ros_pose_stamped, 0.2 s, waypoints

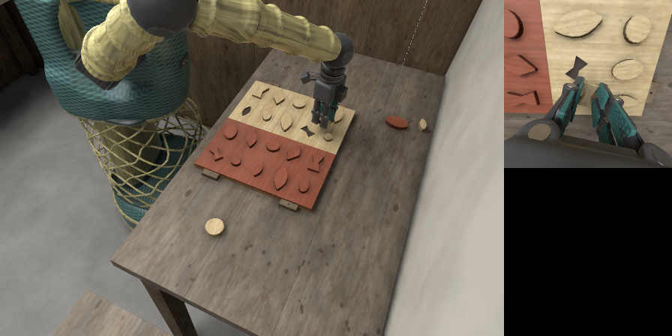R 706 -108 70, 1 0 -100, 39 92 0, 25. Base. Camera 754 -955 852, -19 59 -78, 95 31 0
pose: {position: {x: 0.7056, y: -0.1079, z: 0.0702}, orientation: {x: 0.197, y: 0.980, z: 0.000, w: 0.003}}
gripper: {position: 0.0248}
base: {forward: 0.0000, left: 0.0000, turn_left: 0.000}

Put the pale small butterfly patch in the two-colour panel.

pose: {position: {x: 0.6863, y: -0.1229, z: 0.0649}, orientation: {x: 0.269, y: 0.963, z: 0.000, w: 0.003}}
gripper: {position: 0.0000}
